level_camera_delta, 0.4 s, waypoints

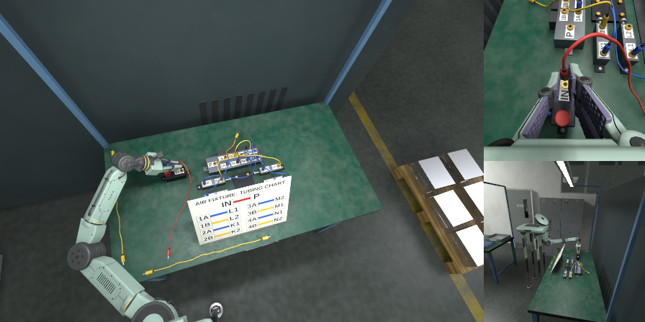R -222 1067 472, 66 70 27, 35 3 -93, 12. Base. Camera 1189, 7 90 43, 100 -8 0

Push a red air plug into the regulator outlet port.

R500524500499499499488 B500500500
